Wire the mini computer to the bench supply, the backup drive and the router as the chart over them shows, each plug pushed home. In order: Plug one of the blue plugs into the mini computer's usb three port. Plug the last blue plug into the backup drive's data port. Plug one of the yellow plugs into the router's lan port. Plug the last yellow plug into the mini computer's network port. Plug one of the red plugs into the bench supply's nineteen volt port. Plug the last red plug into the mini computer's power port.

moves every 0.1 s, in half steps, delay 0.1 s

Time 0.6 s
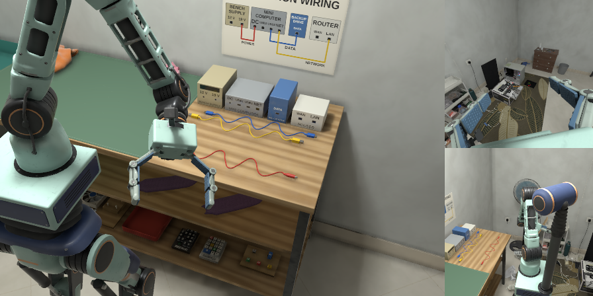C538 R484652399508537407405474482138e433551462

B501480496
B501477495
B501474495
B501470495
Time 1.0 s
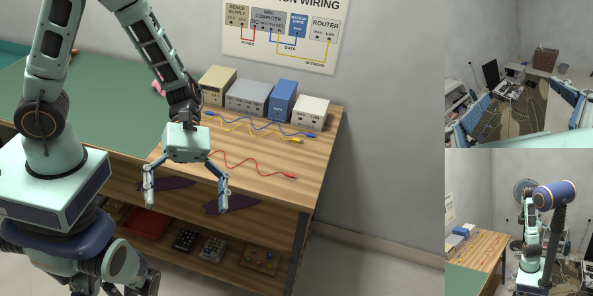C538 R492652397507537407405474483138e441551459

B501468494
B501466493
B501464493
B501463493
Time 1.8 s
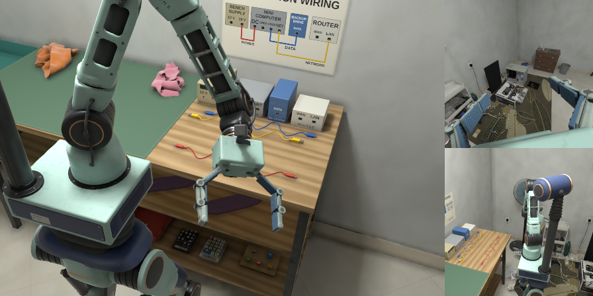C538 R519652385503537407404474487138e470551450

B501463493
B501465493
B501466493
B501469494
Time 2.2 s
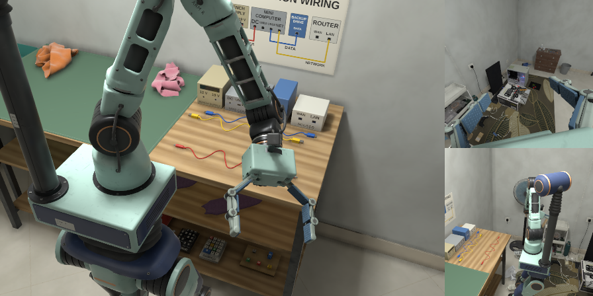C538 R534652379501537407404474489138e486551445

B501472495
B501474495
B501477495
B501481496
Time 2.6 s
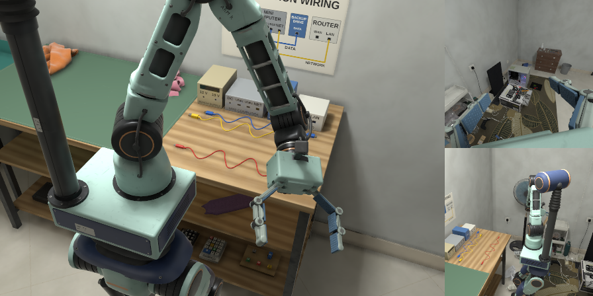C538 R545652374499537407404474490138e498551440

B501485497
B501488498
B500492499
hold
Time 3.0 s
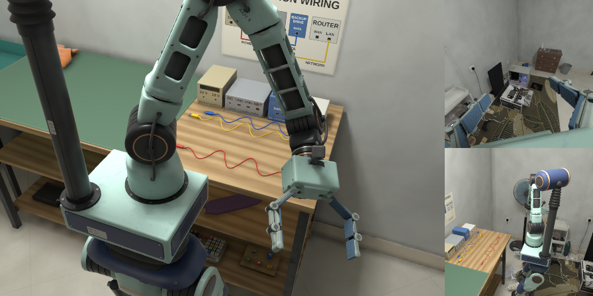C538 R551652371498537407404474491138e505551438

hold
hold
hold
hold
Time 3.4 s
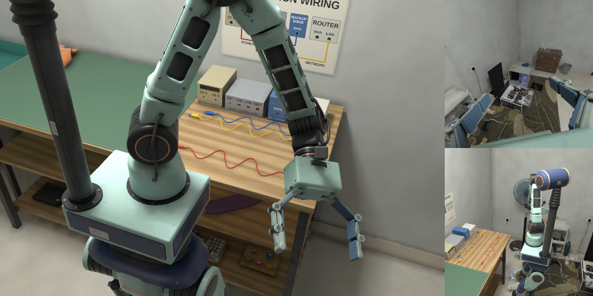C538 R551652370498537407404474491138e506551437

hold
R502506508502500500500
R507518524508500498500
R513534547514500495500
R518546569522500493500e505502520
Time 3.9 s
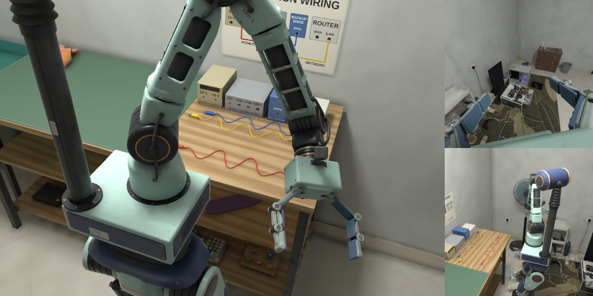C538 R552654373498539408404474491138e506551438

R522560594528498494500e504504530
R523570618535498492500e504504534
R521580646541500490500e502506536
R516582671547500491500e500506540
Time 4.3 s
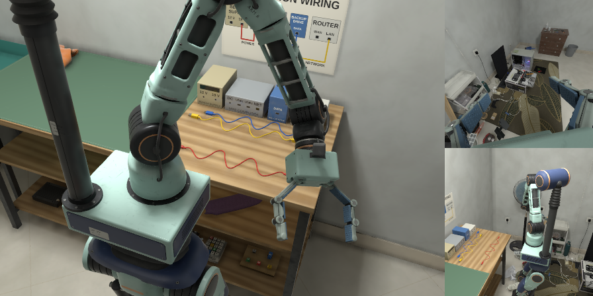C538 R556667392502556417403482486138e508552444

R508584697551500491500e495506546
R499580718555500491500e493506550
R487574740559502492500e487506551
R473564753560502494500e483506551
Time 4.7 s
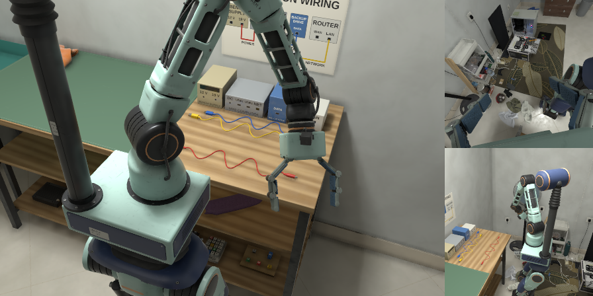C538 R558685434506581442402495482138e508554455

R454552760562504496500e477506553
R438538765562506498500e471506552
R422522756560508502500e469506548
R411510743558508504500e467508544
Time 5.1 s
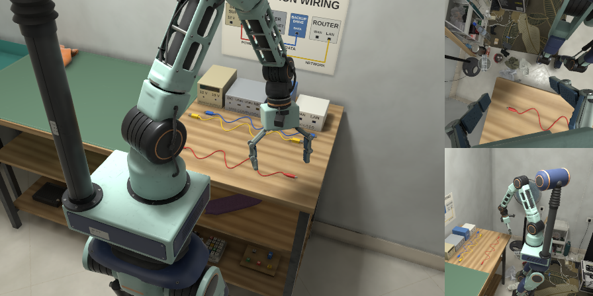C538 R548696488509597479401506486138e503556467

R404498721554508503500e466506540
R398490698550510505500e464506536
R401484670544510507500e466506530
R407482645538510508500e470506524
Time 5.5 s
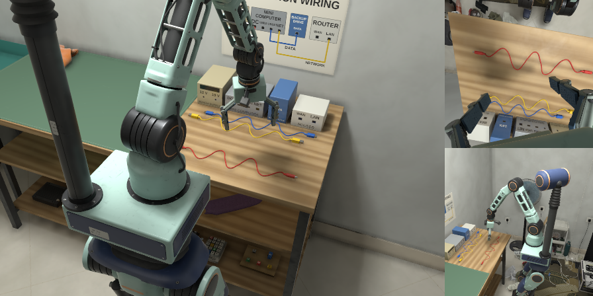C538 R528697536507599515400508496138e495558478

R415480617532510508500e475506521
R426482592526508508500e479504515
R444484567520506505500
R459488546514504505500
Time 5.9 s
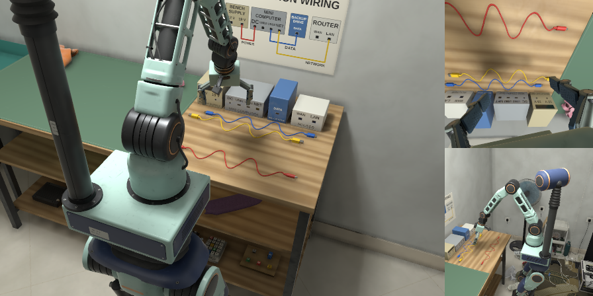C538 R509694562504593536400503505138e487559484

R476494527508502502500
R491498509
hold
hold
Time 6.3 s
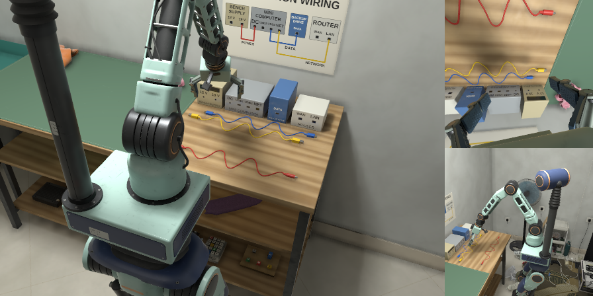C538 R503692569504591542400501508138e485560485

hold
R502504508500492500494
R501510514500484500483
R501514520500476500500
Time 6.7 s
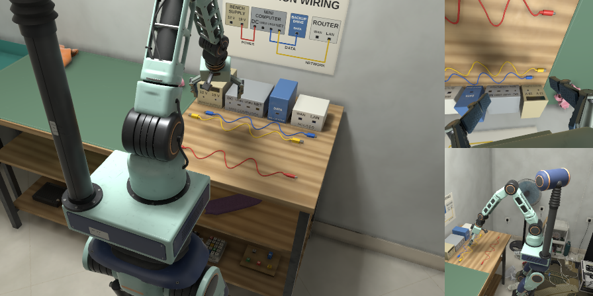C538 R503692569503591542400501506138e487560485

R499516524500470500478
R500516526500466500500
R500518528500464500481
R500520528500464500500
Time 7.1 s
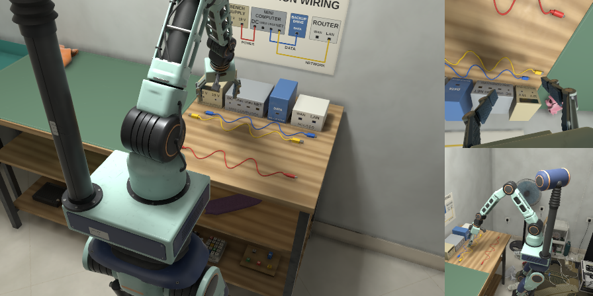C538 R503696574494591541401500484109e497565488

R500520528498462500481
R500518528498462500500e535538522
R500518530500464500481e531538524
R496520530500464500500
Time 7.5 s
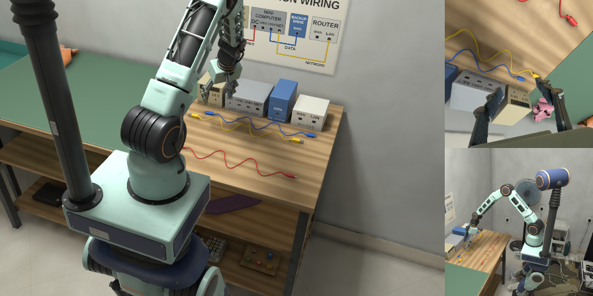C538 R503700580482591537410500457084e506573492

R498520530500464500481
R498518530500464500500
R500518530500464500482
R498522528500464500500
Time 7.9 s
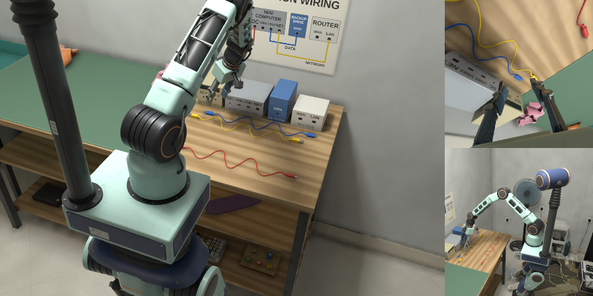C538 R503704587472591531425500434060e512583498

R496524526500464500481
R495526524500464500500
R495528520500464498490
R495528514500468498500
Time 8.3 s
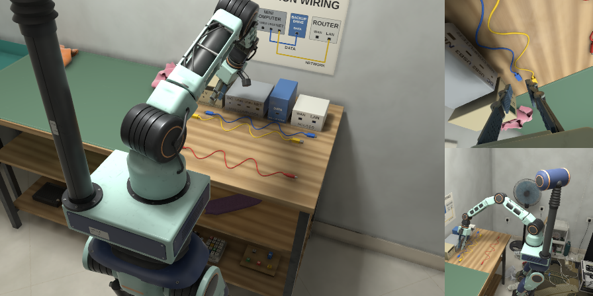C538 R502708592465591522446499416035e515595504

R496524508500474500500
R496520506500482500500
R496518504500488500500
R496510502
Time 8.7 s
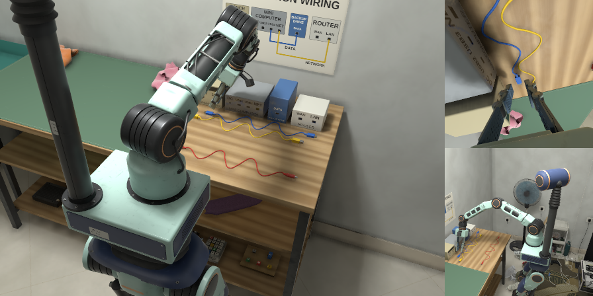C538 R501714594461591514464499407032e515605509

hold
hold
hold
hold
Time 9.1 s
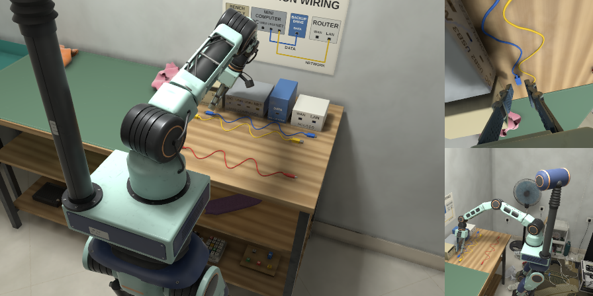C538 R501715594461591513466499406032e515607510

R496510502
R492522506
R488534507500500498500
R488536505
R488534503
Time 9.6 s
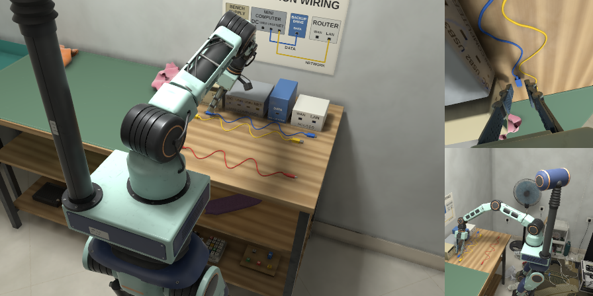C538 R499719595461591513466499406032e514609511

R494526504
R496516504502502500500
R498510502
hold
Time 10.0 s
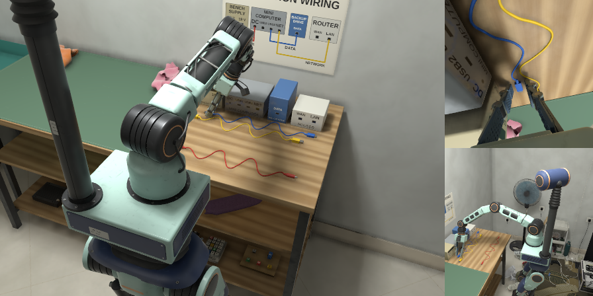C538 R498725596462591514466500406032e514613512

hold
hold
hold
R498506502500500500468
hold
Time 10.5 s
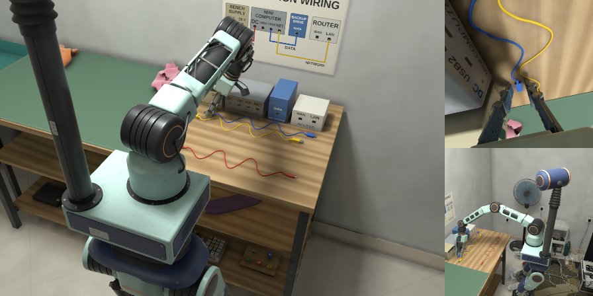C538 R498725596462591514465500406032e514613512

hold
R498504502
hold
hold
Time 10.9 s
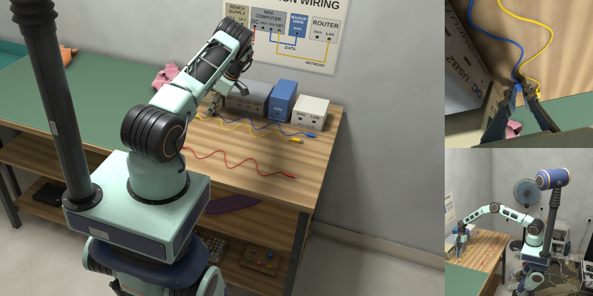C538 R497725596461591514465499406015e514613513

R500500500
R498488496502506500500
R496472492502514500500
R497460490500522500500
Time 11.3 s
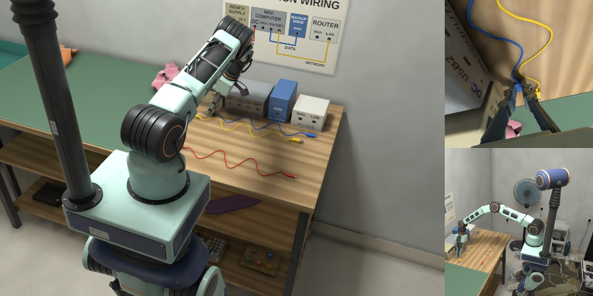C538 R497724596462591515464500407015e514611512

R499462488500530500500
R503464484500534500500
R507464478500536502500
R513468477498538502500
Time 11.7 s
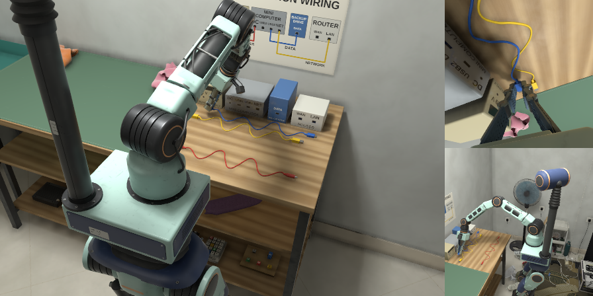C538 R497716593466591523445501416015e513598507

R518474475498538502500
R522480475500536500500
R526486474500536500500
R528492474500536500500
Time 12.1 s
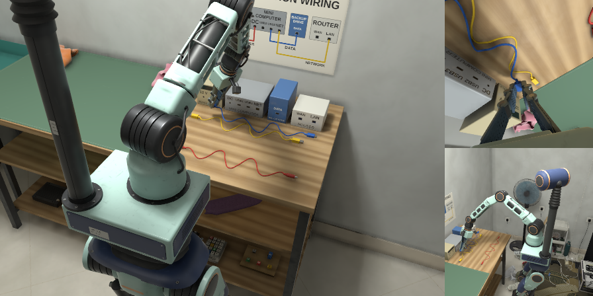C538 R501710588474591531424500435015e512586501

R532494476500538500500
R533496478500538500500
R533496482500538500500
R533498486500538500500
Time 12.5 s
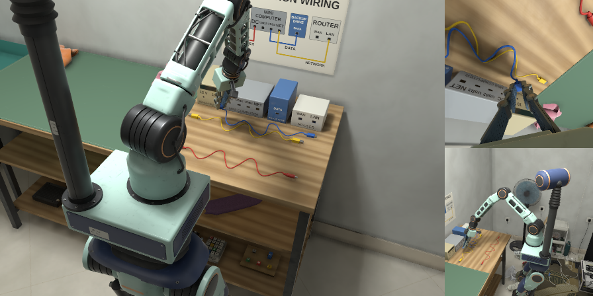C538 R507709583483591537409500460015e509580497

R535500488500538500500
R537502490500538500500
R536502494500538500500
R536506498500536498500
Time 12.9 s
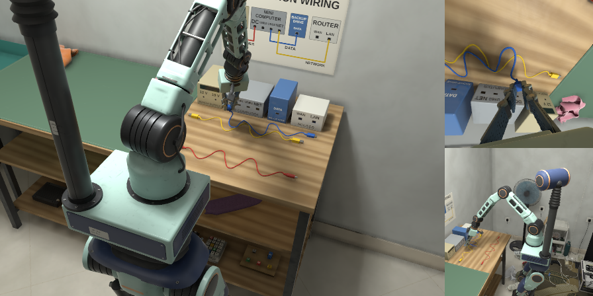C538 R515709580494591540401500487015e505576496

R536508502500536498500
R534512508500538500500
R529516512500538500500
R521520515500534500500
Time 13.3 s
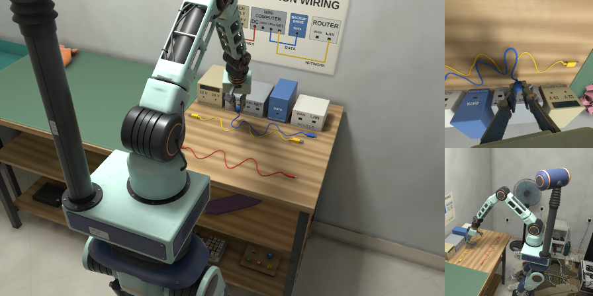C538 R523711580506591540401500515015e498577500

R515520519500528498500
R511520519500518498500
R507520518
R505514512500502500500
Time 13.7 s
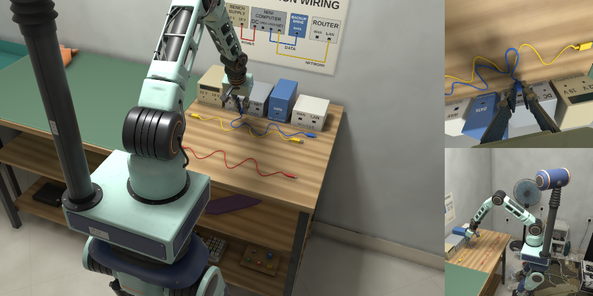C538 R527715584514592537406500535015e490582507

R502504504
hold
R500500500502500500500
R500500500
